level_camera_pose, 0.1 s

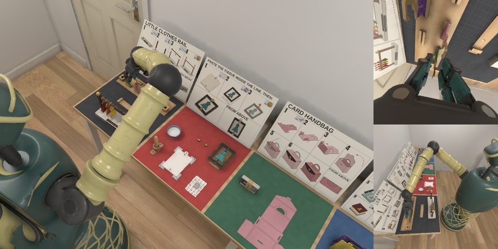R -261 1211 1152, -32 91 26, -64 -1 -76, 24. Base. Camera 1310, 3 82 57, 100 -4 0
R435803538468591526436499424024 B500500500

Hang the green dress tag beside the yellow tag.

R435809538468591527435500424024
